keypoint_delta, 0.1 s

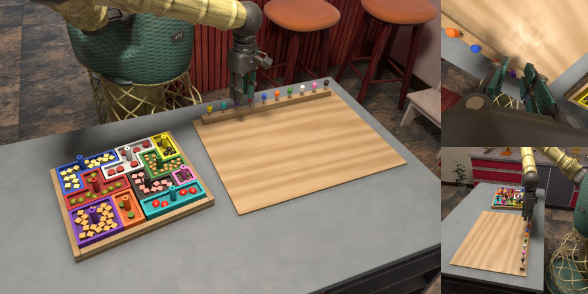R 74 644 915, 1 100 -2, -75 -1 -66, 32. Base. Camera 748, 1 69 73, 100 -2 0

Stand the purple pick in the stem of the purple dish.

R500504500500500501501501501 B500500500
